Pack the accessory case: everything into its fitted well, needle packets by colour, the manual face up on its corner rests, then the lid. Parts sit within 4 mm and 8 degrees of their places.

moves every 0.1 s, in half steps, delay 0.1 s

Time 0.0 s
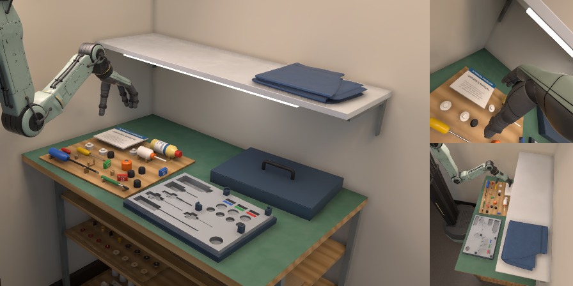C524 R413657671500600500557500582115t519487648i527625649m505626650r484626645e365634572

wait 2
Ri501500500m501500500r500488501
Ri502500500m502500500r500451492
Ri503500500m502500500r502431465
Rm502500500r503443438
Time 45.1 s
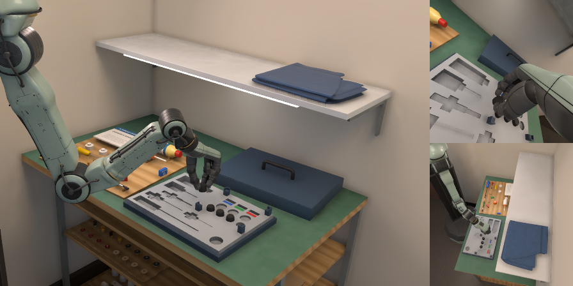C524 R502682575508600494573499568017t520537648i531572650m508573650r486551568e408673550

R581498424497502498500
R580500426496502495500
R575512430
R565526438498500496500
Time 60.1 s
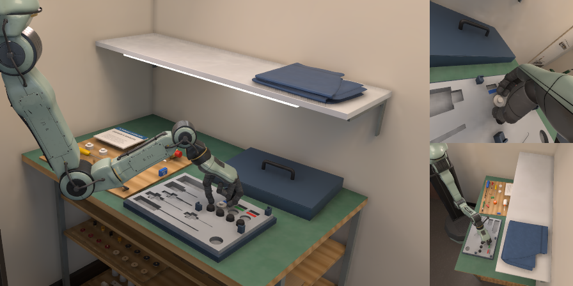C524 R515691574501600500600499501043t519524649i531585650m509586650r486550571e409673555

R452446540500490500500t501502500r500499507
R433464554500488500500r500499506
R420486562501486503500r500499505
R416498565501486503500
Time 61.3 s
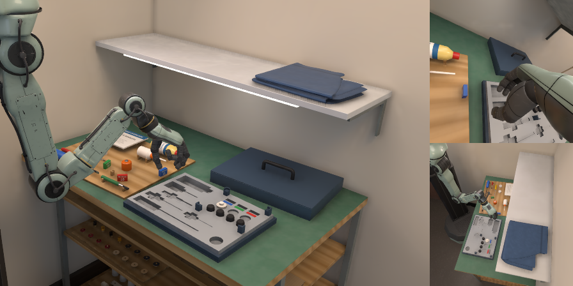C524 R468683612501600500595499531042t520525649i531587650m509587650r486549579e386678556

R415500566501484503500
R415500566502484501500
R417502567502484501500
R418502566501484503500
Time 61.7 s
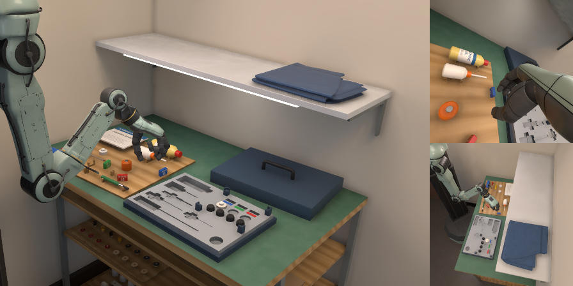C524 R449683627501600500591498542042t520525649i531587650m509587650r486549579e381678556

R418500566501484503500
R417500567501484503500
R415500566501484503500
R415500566502484501500
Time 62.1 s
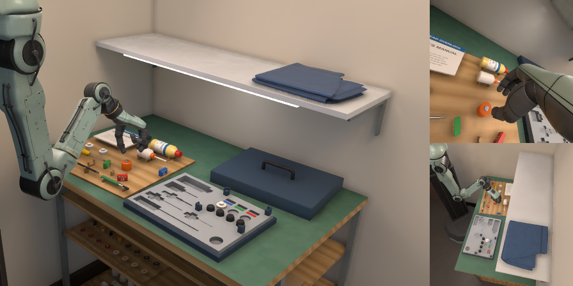C524 R431683641501600500585499552042t520525649i531587650m509587650r486549579e379678558

R417500567502486501500
R417502567501484503500
R417502567501484503500
R422512564501486503500
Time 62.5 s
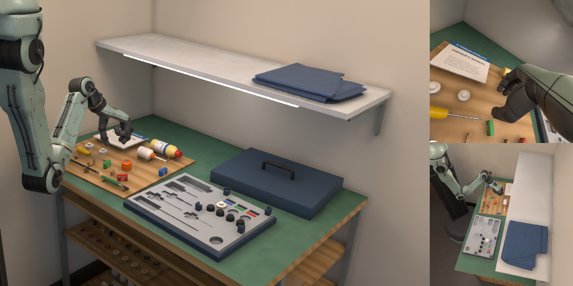C524 R413684656501600500579499561042t520525649i531587650m509587650r486549579e378677564

R429524556501486503500
R451534537502490501500
R478538519502496501500
R494528506
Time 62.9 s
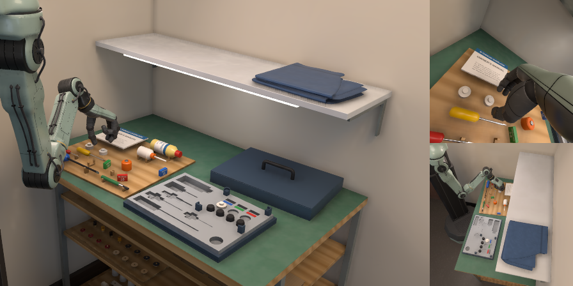C524 R400689666501600500574500568042t520525649i531587650m509587650r486549579e376677569

R500512500
hold
hold
R501514510
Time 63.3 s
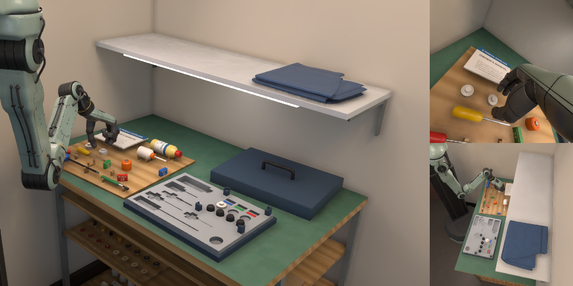C524 R400692666500600500574500568042t520525649i531587650m509587650r486549579e376677568

R502528518500498500500
R503534514
R501532506
R499518502
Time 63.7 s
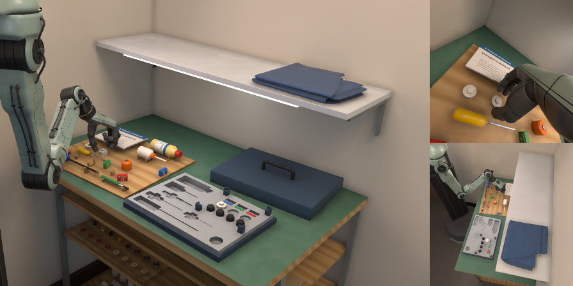C524 R400698669500600500573500568042t520526649i531587650m509587650r486549579e376677568

R500506500
hold
hold
R500504500t500502500i500499500m500497500
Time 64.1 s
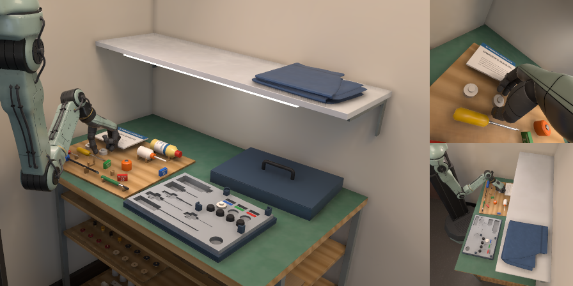C524 R400699669500600500573500568042t520525649i531587650m509587650r486549579e376677567

R500508500t500505500i500495500m500494500
Rt500508500i500492500m500491500
Rt500510500i500490500m500494500
Rt500504500i500495500m500494500
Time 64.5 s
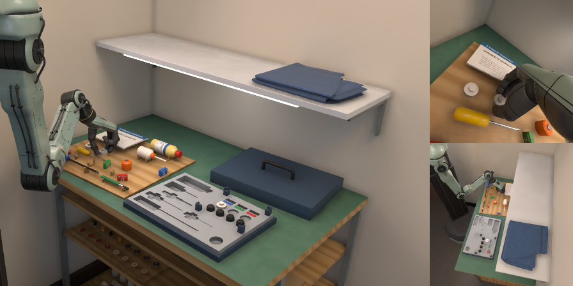C524 R400701669500600500573500568028t520532649i531579650m509580650r486549579e376677566

Rt499500500i500499500m500498499
Rt500504498i500499499m500497498
Rt501509498i499497499m499496498r500500497
R500498500t501510498
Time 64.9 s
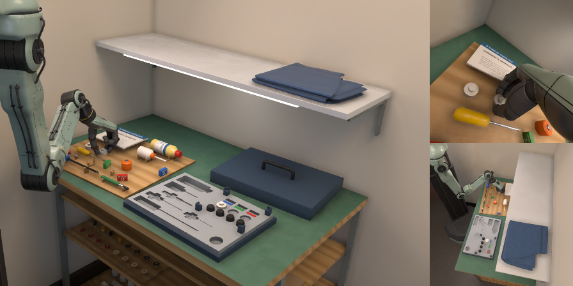C524 R400700669500600500573500568026t520533649i531578650m508579650r486549579e376677566

R500492500t500507498r500500496
R500474500m500496499r500500497
R502452497r500500497
R517430485t500507499r500501497
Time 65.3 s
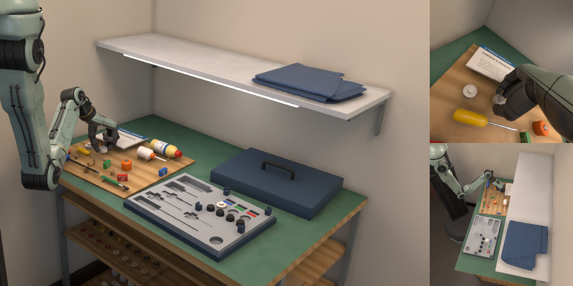C524 R400696669500600501573500568026t520533648i530578650m508579650r486549575e376677567

R536420471t500508499r500501497
R557440454501498503500t500509498i500496499m500495498r500501497
R575468437t500510498r500501497
R585488429502498501500r500501497
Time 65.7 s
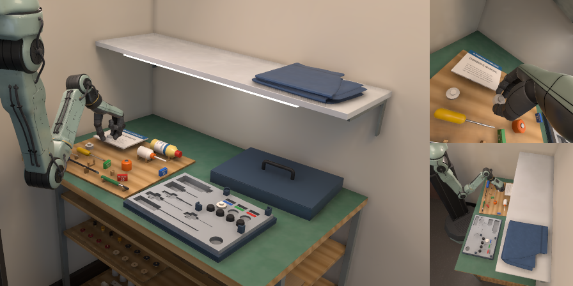C524 R409683661499600501572500569025t520533649i531578650m508578650r486550571e378676570

R585496429502498501500
R585500429r500501498
R585500429500498500500
R584500431502498501500
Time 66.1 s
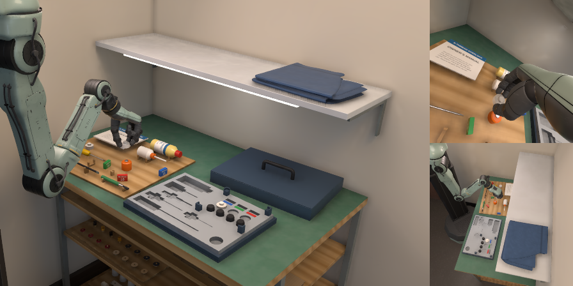C524 R428681646497600503571500570025t520534649i531578650m508579650r486551568e380678561

R584500431502498501500
R583500433
R582500434500500500500
R582500434502498501500
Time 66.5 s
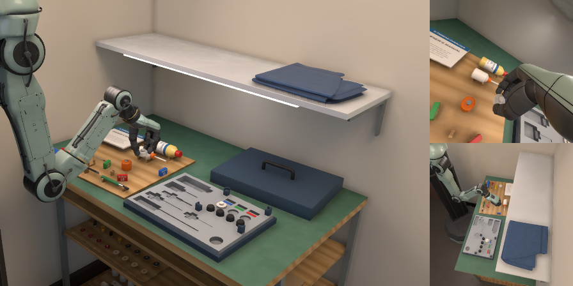C524 R449681629496600504570500571025t520534649i531578650m508579650r486551567e384678556

R584500431
R585500429500498500500
R585500429501498503500
R585500429
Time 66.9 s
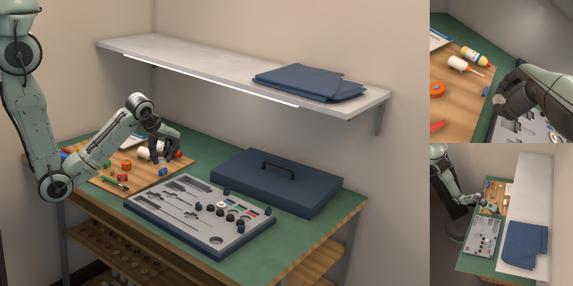C524 R465681615494600506568500573025t520534649i531578650m508579650r486551567e389677556

R585500429500500500500
R585500429500498500500
R585500429502498501500
R586500432502498501500
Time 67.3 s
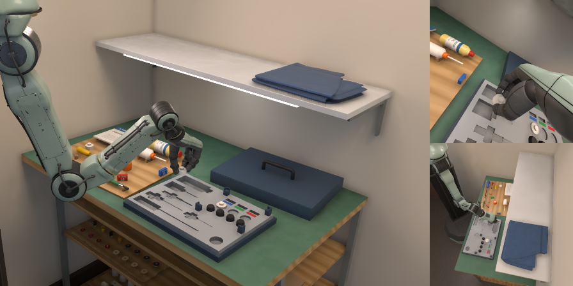C524 R484682599493599507567500574025t520534649i531578650m508579650r486551567e401675555

R587500430
R585498429500498500500
R584498431502498501500
R585500429
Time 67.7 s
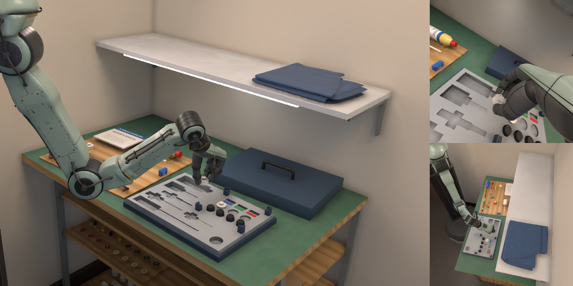C524 R503682584491599508566500575025t520534649i531578650m508579650r486551567e416670551

R585502429500500500500
R579514435500498500500
R570532441500498500500
R547542462
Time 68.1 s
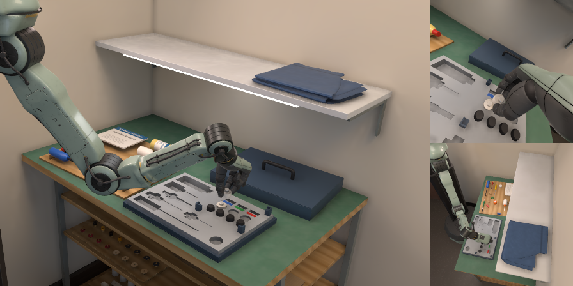C524 R523685567489599509564500576025t520534649i531578650m508579650r486551567e434660543

R521544483
R504532498
R499514502
hold
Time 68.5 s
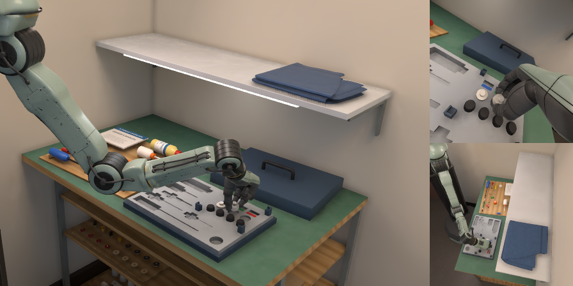C524 R526692565489599509565500576025t520534649i531578650m508579650r486551567e434659542

Ri499495499
hold
hold
R499508502503500499500
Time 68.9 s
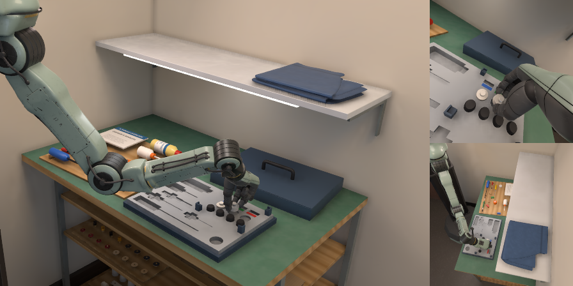C524 R526692565489599509565500576025t520534649i531577650m508579650r486551567e434659542

R497514501
R498514499
R501510498
R504506498
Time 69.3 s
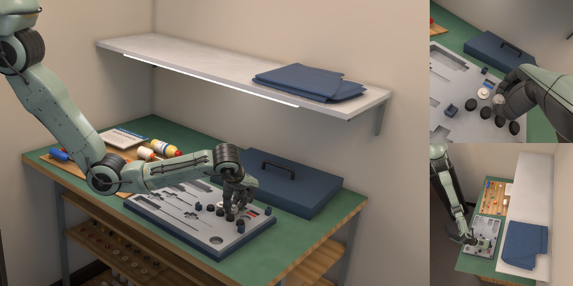C524 R525694565490599510565499576025t520534649i531577650m508579650r486551567e433660542

R505500496
R501500498496500492500
R496502502490500486500
R494502506488500485500
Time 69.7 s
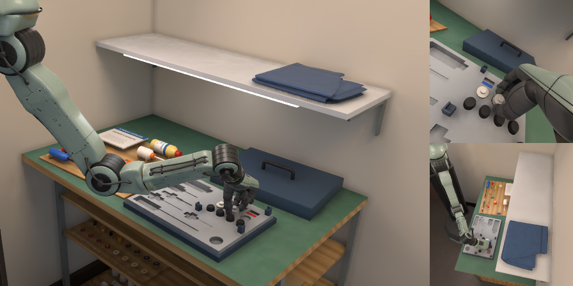C524 R526695565493599508565498576025t520534649i531577650m508578650r486551567e432661542

R494500506489500488500
hold
hold
R500500500
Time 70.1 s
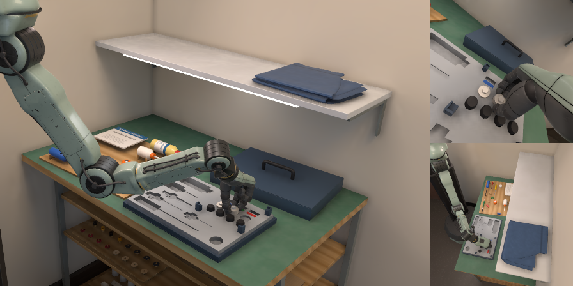C524 R525695565500600502565499576025t520533649i531577650m508578650r486551567e428664544

hold
Rt500507498i499496499m500496499
Rt500502500i500499500m500499500
R500502500t500499500i500501500m500501500
hold
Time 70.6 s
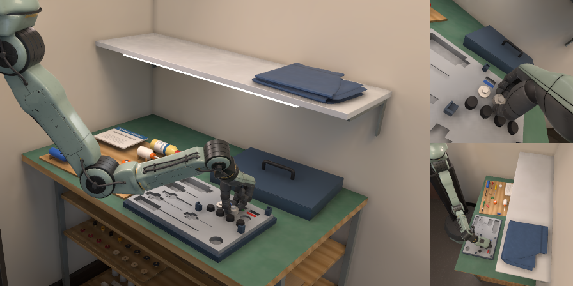C524 R525695565500600502565499576026t520533649i530578650m508579650r486551567e428664544

Rt500499500i500501500m500501500
Ri500501500m500501500
Rt500497500i500503500m500503500
Rt500495500i500504500m500504500
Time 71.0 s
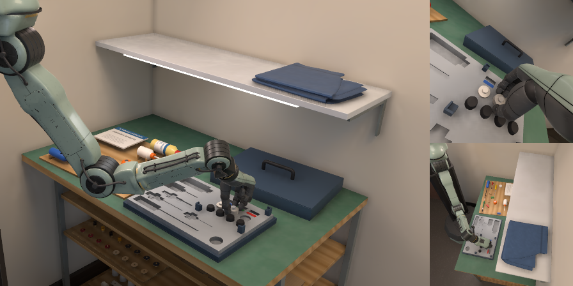C524 R525695565500600502565499576029t520532649i531579650m508581650r486551567e428664544

Rt500495500i500502500m500502500
Rm500500499
R497482501t500494500i500503500m500502500r500499504
R492458504t500494500i500504500m500503500r500499506
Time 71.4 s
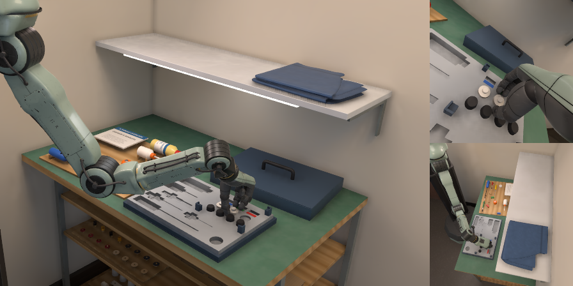C524 R525695565500600502565499576035t520528648i531582650m508583650r486551567e428664544

R473446523500496500500t500496500m500503500r500499506
R447448544500490500500t500501500r500499506
R430466559500488500500r500499506
R418488566500486500500r500499505
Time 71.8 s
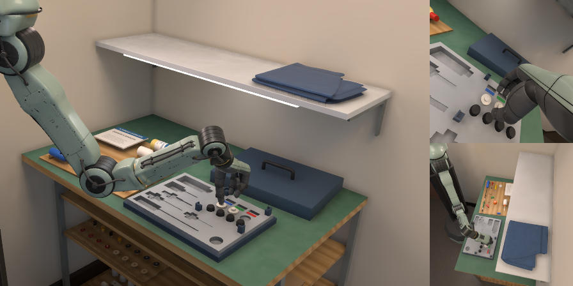C524 R517684572501600502561498579043t519524649i531586650m508587650r486550576e424666547

R415498571499486502500
R415500571501486503500
R413502570501484503500
R413502570502484501500
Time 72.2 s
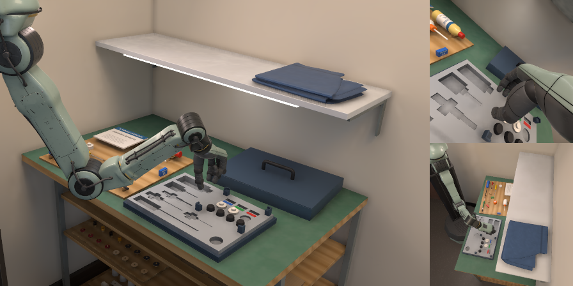C524 R501683585501600501554499584042t520525649i531586650m508587650r486549579e415670551

R413502570502486501500
R413502570501486503500
R415500571499486502500
R416500569500484500500
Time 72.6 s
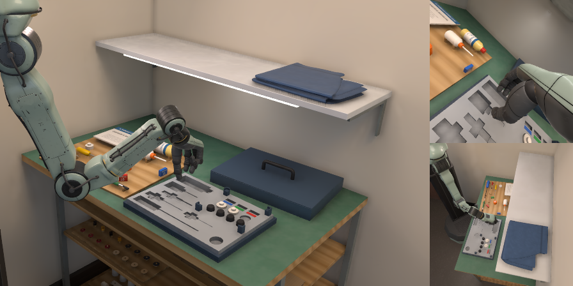C524 R480683602501600501543499590042t520525649i531586650m508587650r486549579e401675555

R414502568502484501500
R414502568501486503500
R416500569501486503500
R415500571502486501500
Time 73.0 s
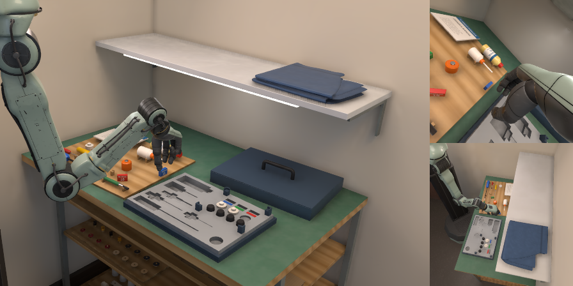C524 R463683615501600500534500594042t520525649i531586650m508587650r486549579e394676557

R415500571502486501500
R414500568502486501500
R414500568502486501500
R416500569502486501500
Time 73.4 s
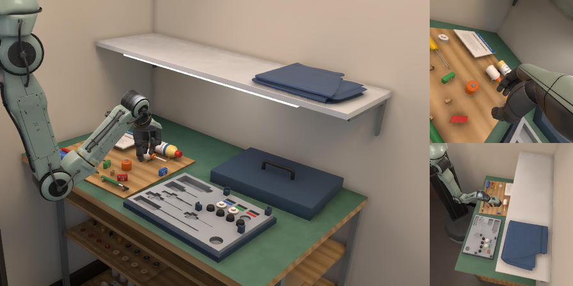C524 R444683631501600500524500597042t520525649i531586650m508587650r486549579e387677558

R416500569502484501500
R416500569501484503500
R416500569501486503500
R416500569503486502500
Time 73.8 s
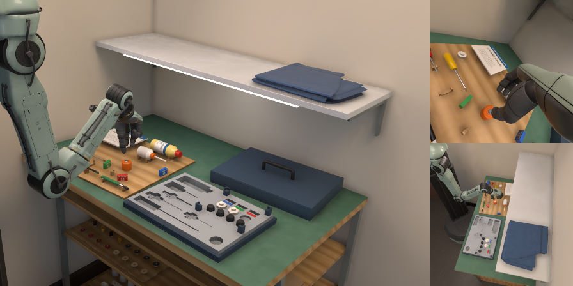C524 R426684646500600499513501599042t520525649i531586650m508587650r486549579e384677561

R415500571503486502500
R416500569502486501500
R416500569502486501500
R415500571502486501500
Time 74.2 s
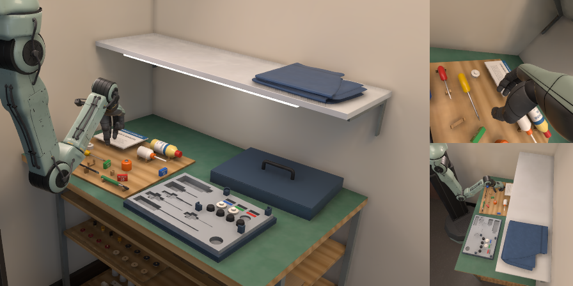C524 R407684661500600500503500600042t520525649i531586650m508587650r486549579e383677567

R418510566502486501500
R426522561502488501500
R450534543502492501500
R477540521502496501500
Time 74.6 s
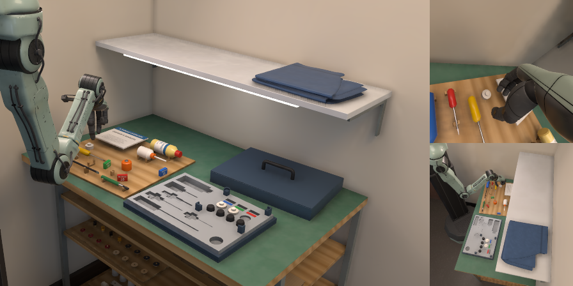C524 R389686676500600499493501600042t520525649i531586650m508587650r486549579e380675576

R494530506
R500512500
hold
hold
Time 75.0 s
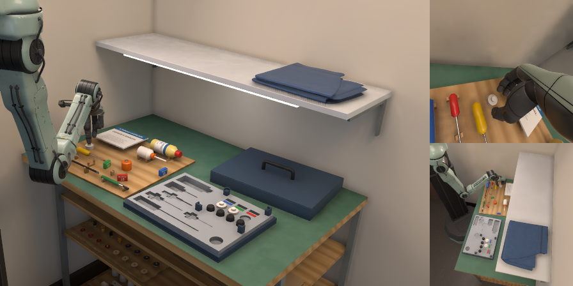C524 R386692678500600500491500600042t520525649i531586650m508587650r486549579e379675575

R494514508
R488528514
R489534509
R495532504
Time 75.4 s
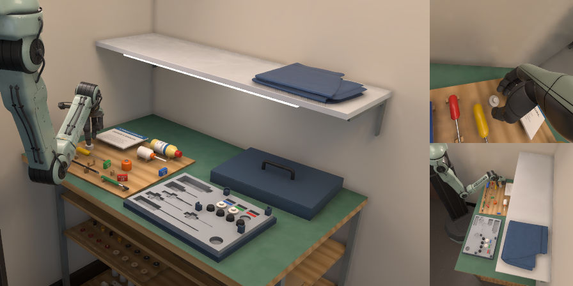C524 R384696680500600500491500600042t520525649i531586650m508587650r486549579e379675574

R498520499
hold
R500500500
hold
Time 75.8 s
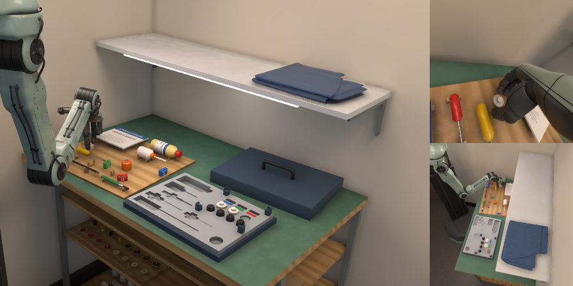C524 R384699681500600500491500600042t520525649i531586650m508587650r486549579e379676573

Rt500501500i500497500m500498500
R500504500t500505500i500494500m500495500
R500508500t500508500i500491500m500492500
Rt500510500i500494500m500490500
R500502500t500505500i500494500m500495500
Rt500499500i500498500m500500499
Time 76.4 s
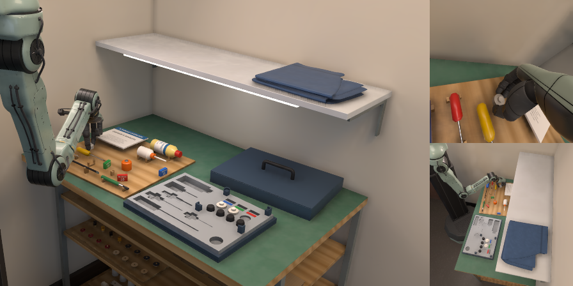C524 R384701681500600500491500600027t520532649i531579650m508579650r486549579e379676572

Rt500504499i499497499m500499499r500500499
Rt501508498i499496499m500497499r500500496
hold
R500496500i500495499m500496499r500500497
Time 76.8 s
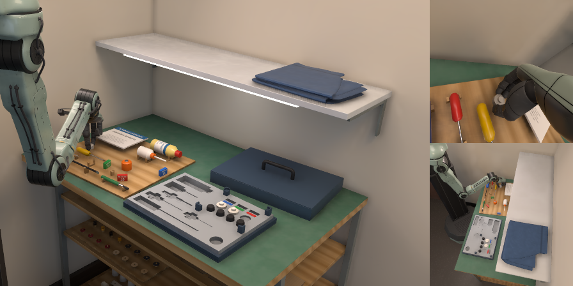C524 R384701681500600500491500600026t520532649i531577650m508578650r486549577e379676572

R500490500r500500497
R500474500r500500497
R504456498r500501497
R516434487500502500500r500501497
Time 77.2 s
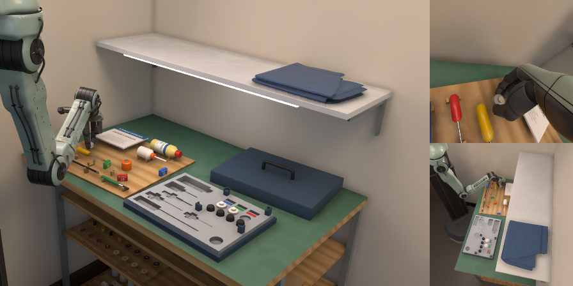C524 R384698681500600500491500600026t520532649i531577650m508578650r486549573e379676573

R532422473499506502500
R555438457501510503500t500508498r500501497
R575464441499514502500t501509498
R583486433499516502500t501510498i499495498m500496499r500501498
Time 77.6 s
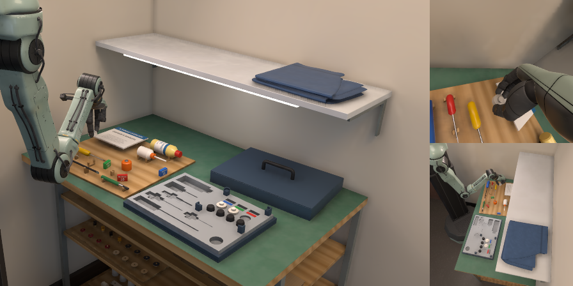C524 R391683675499600501495499600026t520532648i531577650m508578650r486550570e381675575

R585496429499516502500i499494498m500495498
R585502429499518502500t501510498r500501499
R586502432499518502500
R586502432499516502500
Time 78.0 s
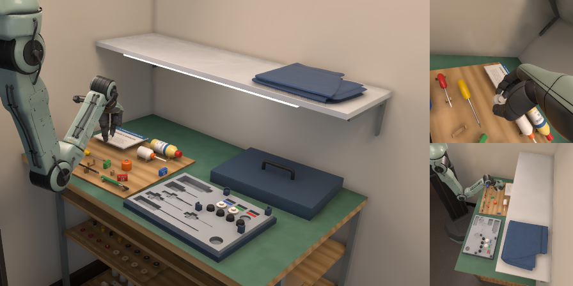C524 R409681660497600502508498600025t520532648i531576650m508577649r486551568e383677567

R587500430499516502500
R587500430497518501500
R587502430497518501500
R585502429499516502500
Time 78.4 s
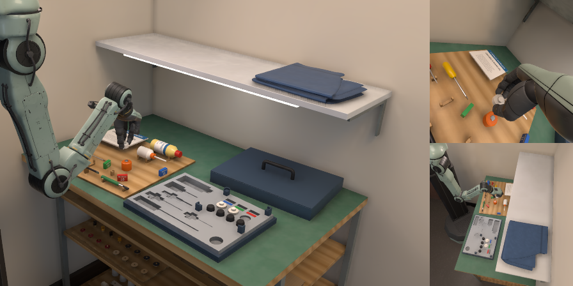C524 R430681643495600503522498598025t520532649i531576650m508577649r486552568e386677560

R584502431499516502500
R587502430497518501500
R587502430497518501500
R587500430499518502500
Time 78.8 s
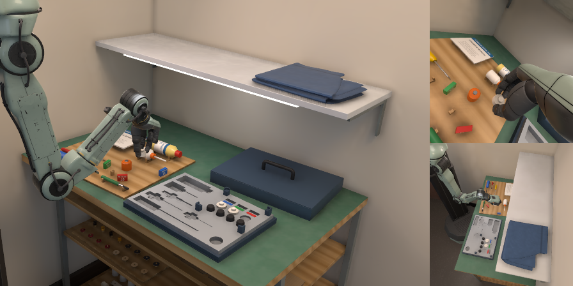C524 R446682630494600504532499595025t520532649i531576650m508577649r486552568e389677558

R586500432499516502500
R586500432499516502500
R587500430499518502500
R585502429497518501500
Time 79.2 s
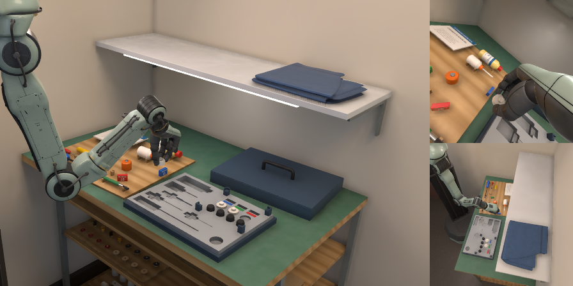C524 R465681615492600505544499590025t520532649i531576650m508577649r486552568e396676557

R584500431497516501500
R586500432499518502500
R586500432499518502500
R584500431500516500500
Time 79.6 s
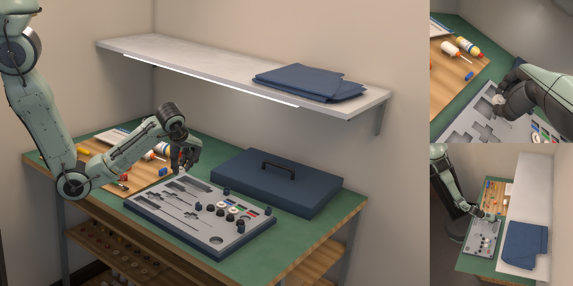C524 R483682599491599506556500583025t520532649i531576650m508577649r486552568e406673554

R584500431500516500500
R584500431499518502500
R586500432497518501500
R586500432498518499500
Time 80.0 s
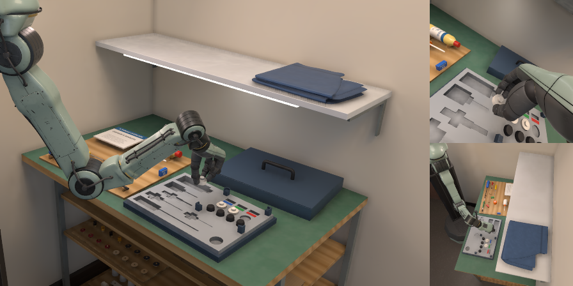C524 R504682582489599507567502574025t520532649i531576650m508577649r486552568e421667549

R584500431500516500500
R584498431500516500500
R583502433500518500500
R577520438498516499500
